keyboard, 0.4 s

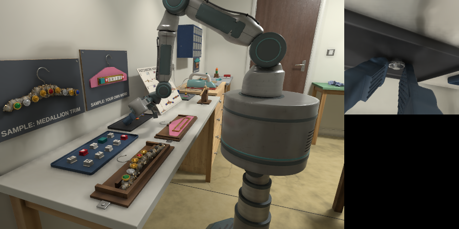R -225 325 959, -75 66 1, -13 -14 -98, 19. Base. Camera 350, 0 29 96, 100 0 0

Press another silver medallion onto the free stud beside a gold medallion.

> d7 r32 s19 q1 x19
